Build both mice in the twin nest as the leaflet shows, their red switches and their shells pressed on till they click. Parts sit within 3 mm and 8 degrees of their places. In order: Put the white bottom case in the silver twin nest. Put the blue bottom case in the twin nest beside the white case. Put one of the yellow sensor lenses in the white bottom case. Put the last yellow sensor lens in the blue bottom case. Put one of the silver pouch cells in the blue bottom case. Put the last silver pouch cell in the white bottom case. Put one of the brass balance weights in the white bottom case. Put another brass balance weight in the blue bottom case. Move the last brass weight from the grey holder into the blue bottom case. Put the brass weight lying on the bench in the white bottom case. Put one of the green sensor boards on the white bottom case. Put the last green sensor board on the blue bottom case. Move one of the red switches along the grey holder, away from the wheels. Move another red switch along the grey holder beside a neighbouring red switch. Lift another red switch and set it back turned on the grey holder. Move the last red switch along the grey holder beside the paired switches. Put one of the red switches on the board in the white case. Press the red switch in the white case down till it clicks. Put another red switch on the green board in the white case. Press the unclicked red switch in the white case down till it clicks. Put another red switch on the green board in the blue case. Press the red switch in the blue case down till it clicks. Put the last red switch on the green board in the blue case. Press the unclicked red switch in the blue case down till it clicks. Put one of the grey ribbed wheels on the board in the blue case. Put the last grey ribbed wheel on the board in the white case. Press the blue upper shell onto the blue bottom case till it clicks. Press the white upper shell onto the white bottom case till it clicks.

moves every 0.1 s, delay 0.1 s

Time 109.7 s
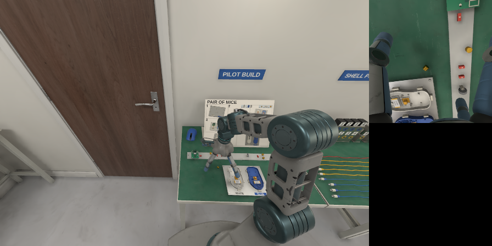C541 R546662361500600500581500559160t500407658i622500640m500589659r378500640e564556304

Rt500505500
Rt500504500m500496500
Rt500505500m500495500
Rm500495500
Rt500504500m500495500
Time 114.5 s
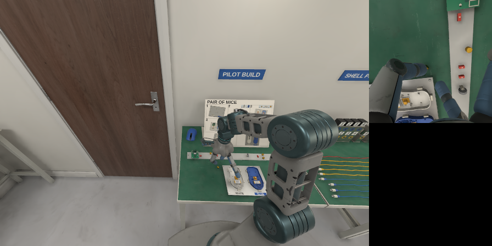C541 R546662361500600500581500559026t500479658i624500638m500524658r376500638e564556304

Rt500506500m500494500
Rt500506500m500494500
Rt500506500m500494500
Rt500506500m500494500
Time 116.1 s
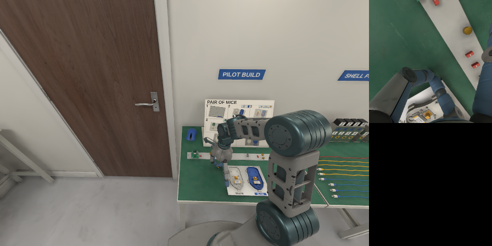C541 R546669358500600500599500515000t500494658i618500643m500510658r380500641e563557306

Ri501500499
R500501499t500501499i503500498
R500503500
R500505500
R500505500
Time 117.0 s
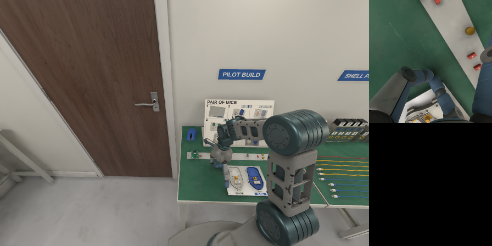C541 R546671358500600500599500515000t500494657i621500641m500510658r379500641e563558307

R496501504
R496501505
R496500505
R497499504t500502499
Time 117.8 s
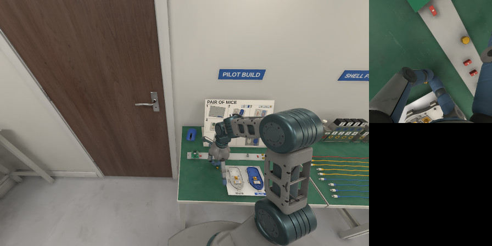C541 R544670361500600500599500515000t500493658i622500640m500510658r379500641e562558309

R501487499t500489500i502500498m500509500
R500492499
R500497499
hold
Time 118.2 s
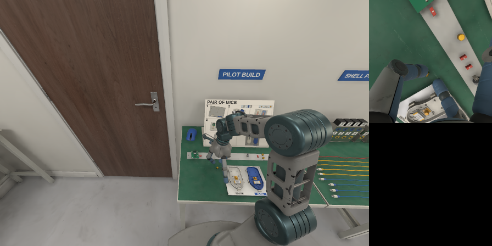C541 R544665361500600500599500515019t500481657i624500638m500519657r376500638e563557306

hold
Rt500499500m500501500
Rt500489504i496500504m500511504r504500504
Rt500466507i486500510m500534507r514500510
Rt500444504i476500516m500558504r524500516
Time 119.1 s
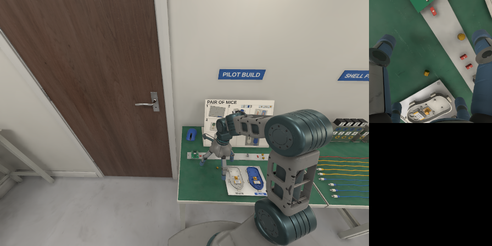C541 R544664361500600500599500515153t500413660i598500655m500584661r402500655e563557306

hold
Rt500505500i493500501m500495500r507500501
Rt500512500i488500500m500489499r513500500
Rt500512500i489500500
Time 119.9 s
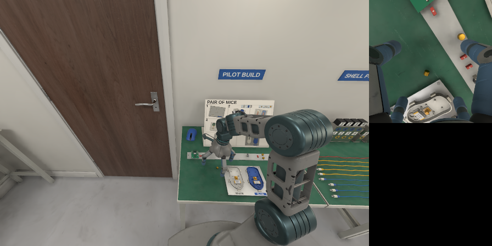C541 R544664361500600500599500515131t500426657i576500658m500576657r424500658e563557306

Rt500512500i489500500m500488500r511500500
Rt500512500i489500500m500488500r512500500
Rt500512500i489500500m500488500r512500500
Rt500512500i489500500m500488500r512500500
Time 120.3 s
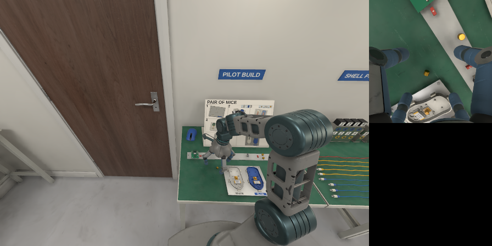C541 R544664361500600500599500515101t500442658i563500658m500562658r438500658e563557306

Rt500512500i489500500m500488500r512500500
Rt500512500i488500500m500488500r512500500
Rt500512500i488500500m500488500r512500500
Rt500512500i487500500m500488500r512500500
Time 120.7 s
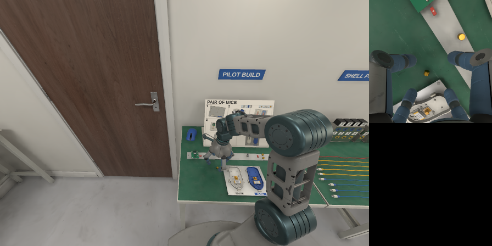C541 R544664361500600500599500515072t500457658i550500658m500548658r452500658e563557306

Rt500512500i487500500m500488500r513500500
Rt500512500i487500500m500488500r513500500
Rt500513500i487500500m500488500r513500500
Rt500506500i487500500m500487500r513500500
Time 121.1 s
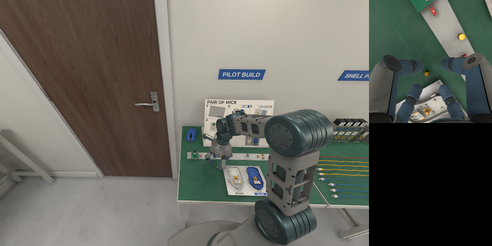C541 R544664361500600500599500515043t500472658i535500658m500534658r467500658e563557306

Rt500506500i487500500m500488500r511500500
Ri494500500m500494500r506500500
Rt500502499i498500499m500498499r502500499
Rt500505498i494500497m500494497r507500497
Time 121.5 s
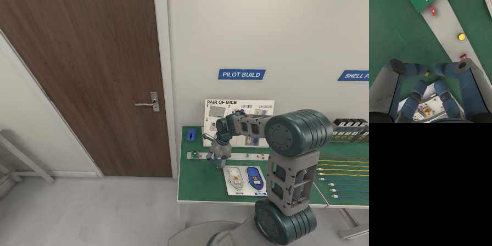C541 R544664361500600500599500515024t500479658i523500658m500522658r478500658e563557306

Rt500501500i497500500m500498500r502500500
hold
Rt500498501r498500501
hold
R500500500500498500500
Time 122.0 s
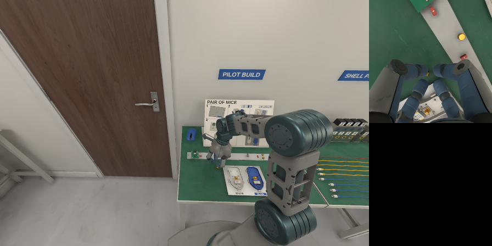C541 R544664361500600500599500515021t500480657i520500658m500520657r480500657e563557306

R501499499500489500500
R501498498500480500500
R502500498500477500500
R502502499500480499500
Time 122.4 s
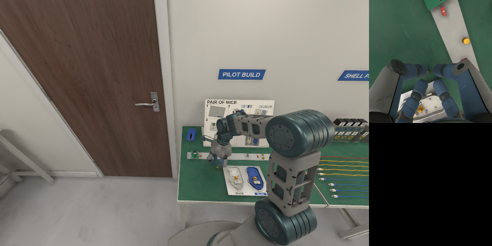C541 R545664360500600500594500534021t500480658i520500658m500520658r480500657e563556305

R501502499500488499500
hold
hold
hold
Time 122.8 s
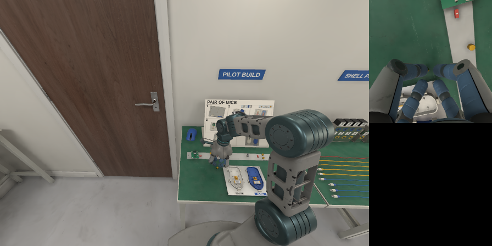C541 R545665360501600500588500548021t500480658i520500658m500520658r480500657e563557305

R500495501
R500491500
R500493500
R500497500
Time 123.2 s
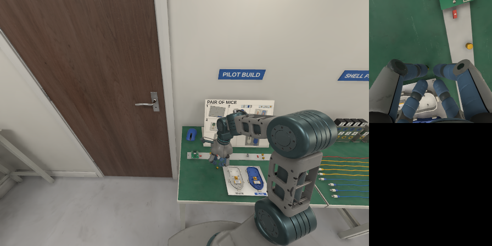C541 R545662360500600500588500548021t500480658i520500658m500520658r480500657e563556304

hold
hold
Ri501500500r499500500
Rt500489504i515500505m500510504r485500505
Rt500466507i550500506m500528507r454500507
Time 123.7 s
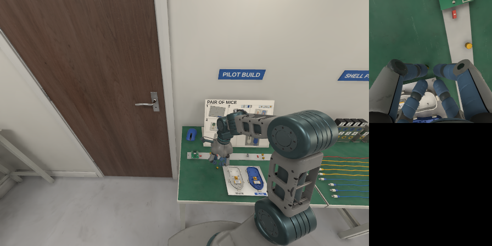C541 R545662360501600500588500548022t500480658i521500658m500521658r479500658e564556304

Rt500443503i574500497m500556504r416500492
Rt500442496i585500478m500561497r417500480
Rr445500479
Rt500482495m500525494r475500486
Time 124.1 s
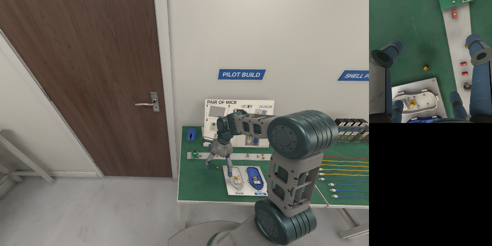C541 R545662360501600500588500548139t500418661i601500654m500577663r397500653e564556304

Rt500493497i514500489m500511496r488500492
Rt500497499r492500494
Rt500504500m500497499r493500494
Ri502500498
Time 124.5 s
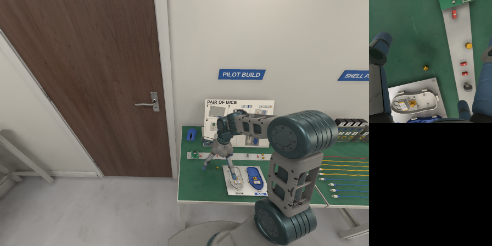C541 R545662360501600500588500548160t500407657i623500639m500593658r379500641e564556304

Rt500505500m500495500r498500498
Rt500504500m500496500
Rt500504500m500496500
Rt500504500m500496500
Rt500504500m500496500
Rt500504500m500496500
Rt500504500m500496500
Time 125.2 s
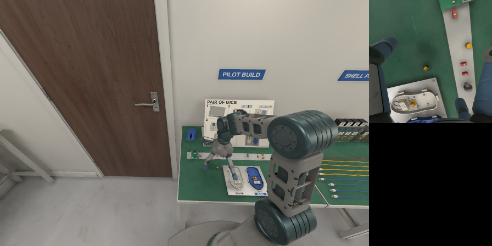C541 R545662360501600500588500548145t500418658i624500638m500583658r376500638e564556304

Rt500504500m500496500
Rt500503500m500496500
Rt500503499m500496499
Rt500503500m500496500
Rt500504500m500496500
Rt500505500m500495500
hold
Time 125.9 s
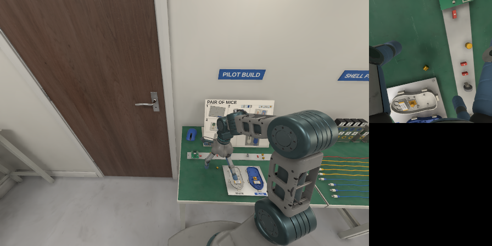C541 R545662360501600500588500548130t500426658i624500638m500575658r376500638e564556304

Rt500504500m500496500
Rt500505500m500495500
Rt500505500m500495500
Rt500505500m500495500
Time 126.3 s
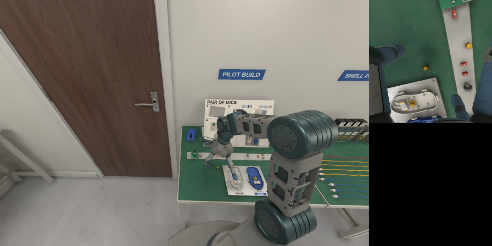C541 R545662360501600500588500548118t500432658i624500638m500569658r376500638e564556304

Rt500505500m500495500
Rt500505500m500495500
Rt500505500m500495500
Rt500505500m500495500
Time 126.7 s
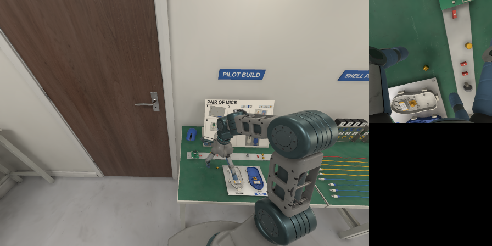C541 R545662360501600500588500548106t500438658i624500638m500563658r376500638e564556304

Rt500505500m500495500
Rt500505500m500495500
Rt500505500m500495500
Rt500505500m500495500
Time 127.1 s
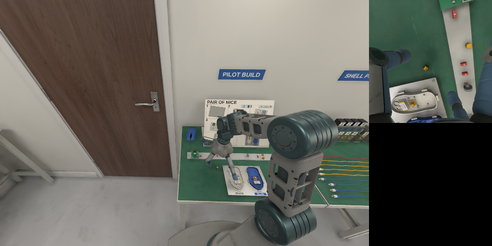C541 R545662360501600500588500548094t500444658i624500638m500558658r376500638e564556304

Rt500505500m500495500
Rt500505500m500495500
Rt500505500m500495500
Rt500505500m500495500
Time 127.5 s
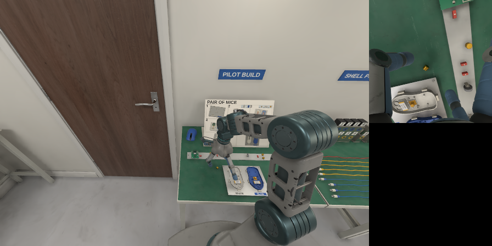C541 R545662360501600500588500548083t500451658i624500638m500552658r376500638e564556304

Rt500505500m500495500
Rt500505500m500495500
Rt500505500m500495500
Rt500505500m500495500
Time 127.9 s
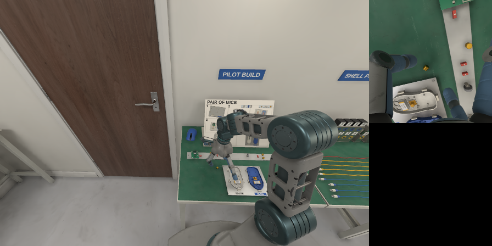C541 R545662360501600500588500548071t500457658i624500638m500547658r376500638e564556304

Rt500505500m500495500
Rt500505500m500494500
Rt500505500m500494500
Rt500505500m500494500
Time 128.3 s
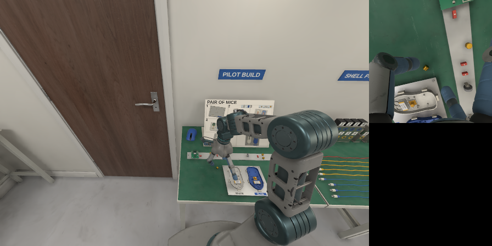C541 R545662360501600500588500548059t500463658i624500638m500541658r376500638e564556304

Rt500505500m500494500
Rt500505500m500494500
Rt500505500m500494500
Rt500505500m500494500
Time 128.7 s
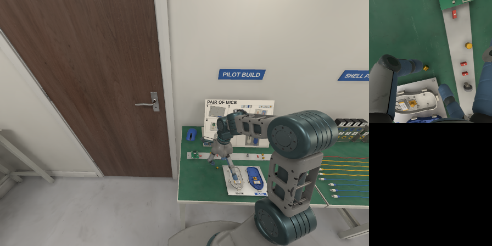C541 R545662360501600500588500548045t500469658i624500638m500534658r376500638e564556304

Rt500505500m500495500
Rt500505500m500494500
Rt500505500m500495500
Rt500505500m500494500
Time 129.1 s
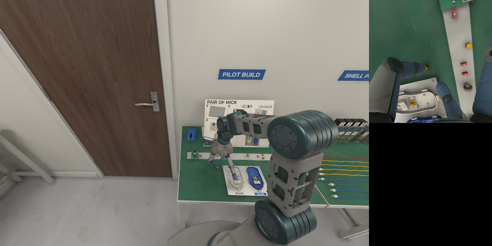C541 R545662360501600500588500548032t500476658i624500638m500527658r376500638e564556304

Rt500505500m500494500
Rt500506500m500494500
Rt500506500m500494500
Rt500506500m500494500
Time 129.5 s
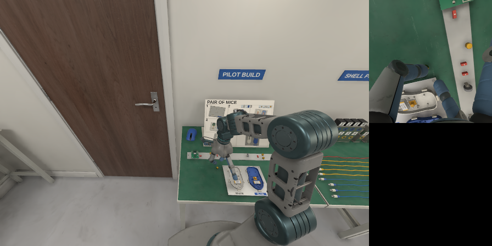C541 R545662360501600500588500548019t500482658i624500638m500520658r376500638e564556304

Rt500506500m500494500
Rt500506500m500494500
Rt500506500m500494500
Rt500506500m500494500
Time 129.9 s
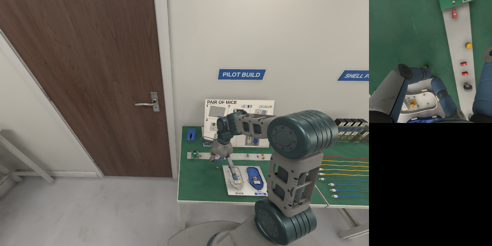C541 R545662360501600500588500548005t500490658i624500638m500513658r376500638e564556304

R500500499500501501500m500494500
R500499497500507501500t500502499m500498499
R500501495500513500500t500504498i498500502m500494497r503500503
R500509495500512500500t500503498m500495497r504500504
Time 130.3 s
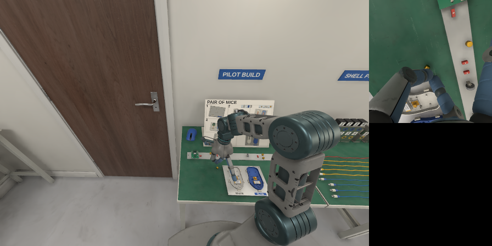C541 R545662359500600500591500541000t500493658i624500638m500510658r376500638e564556303

R500516496500508500500i497500503m500495498r505500504
R501517498500504500500m500496498r502500501
R500513499r501500500
R500507500t500502499r501500501
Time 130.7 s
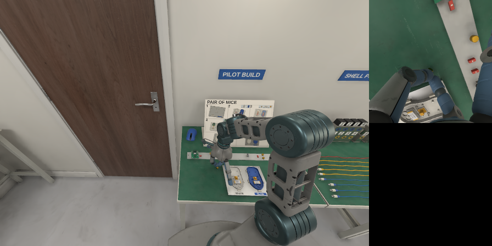C541 R545668358500600500595500531000t500494658i621500641m500509658r381500642e563556305

R500502500
Rr500500501
Ri501500499m500497499
Rr499500499
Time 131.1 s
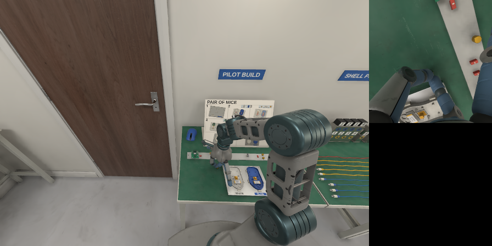C541 R545669357500600500595500532000t500494658i621500641m500509658r381500643e563557306

R500502500r498500498
R500504500
R500506500r498500498
R500505500
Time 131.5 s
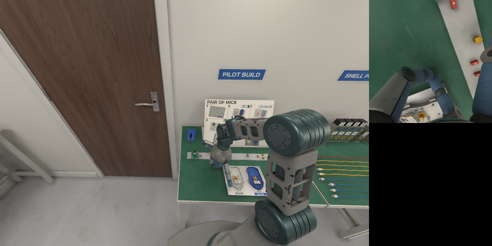C541 R545670358500600500595500532000t500494658i621500641m500509658r379500641e563557306

hold
R500501500
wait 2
R498501502t500503499
R497501505
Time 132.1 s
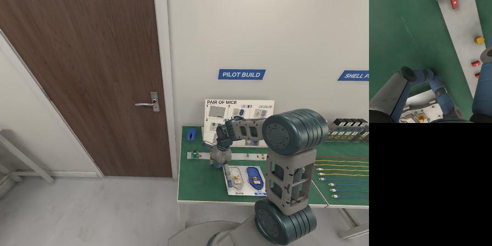C541 R545671358500600500595500532000t500494658i621500641m500510658r378500640e562557307

R496501506
R497501505
R498499504
R498496504
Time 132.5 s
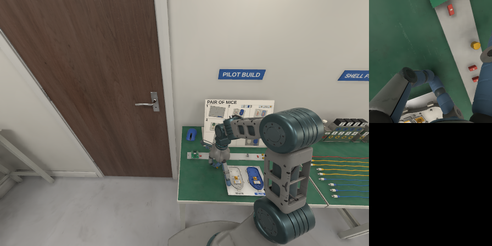C541 R544671360500600500595500532000t500495657i621500641m500509658r378500640e561558309

R499492502t500497500i501500499m500501499
R500488500t500490500i502500498m500506499r498500498
R500486499t500486500m500510499
R500487499i502500498r498500498
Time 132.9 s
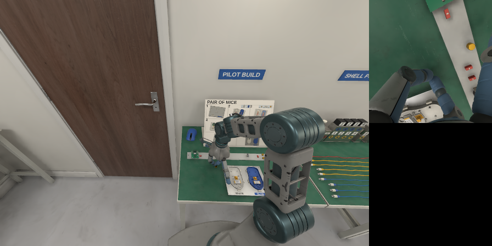C541 R543668360500600500595500532001t500491657i622500640m500511658r378500640e562557308

R500492499
hold
hold
hold
